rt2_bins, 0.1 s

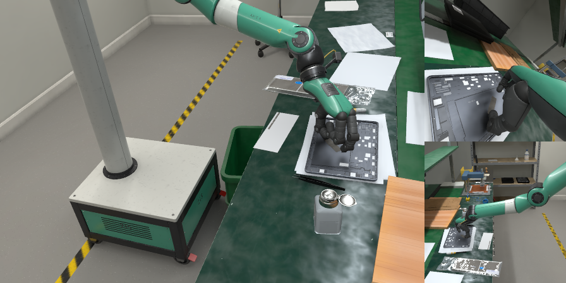R 800 -281 17, 3 -15 -99, 64 -75 13, 35, tips 22 20 139, 23 96 142, 8 54 93. Camera 848 -1135 633, -34 75 -57, 94 34 -11

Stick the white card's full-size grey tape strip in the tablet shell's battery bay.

0 129 128 126 128 128 128 180 128 128 128 128 128 128 128 128 128
